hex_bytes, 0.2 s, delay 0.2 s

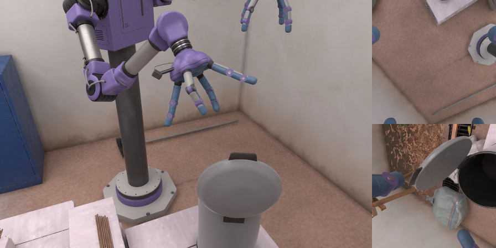R 67 354 696, 41 76 -50, 35 38 86, 119, tips 0 -69 179, 143 0 160, 0 70 179, -143 0 160. L 306 191 1099, 0 100 0, -81 0 -59, 195, tips 0 110 179, 110 0 179, 0 -110 179, -110 0 179. Camera 1447, 0 51 86, 100 1 0

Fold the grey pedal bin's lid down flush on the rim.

82E83183279C87072E640800800800800800800800800800800800800801801800800800800000800800800800800800800800800800800800
